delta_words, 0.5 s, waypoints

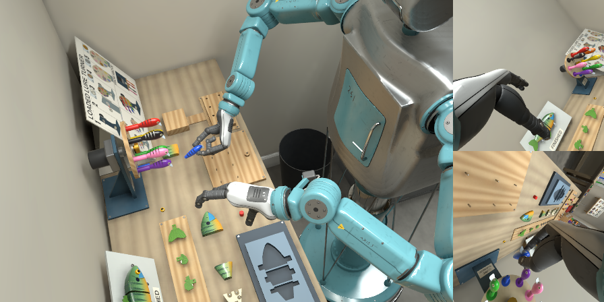R -162 1031 837, -90 37 -23, 38 41 -83, 5, tips 15 31 124, 16 58 125, 7 45 63. L -64 820 492, -50 86 10, 84 51 -19, 96, tips 15 12 123, 21 -106 124, 4 -106 125. Base. Camera 1182, -6 78 62, 100 8 0

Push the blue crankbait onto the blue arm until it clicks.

R left 49 down 6 near 12 tipnear 26 cw 10 tipleft 13 close 5t501513496i502487495m500500500 L right 0 B500500500
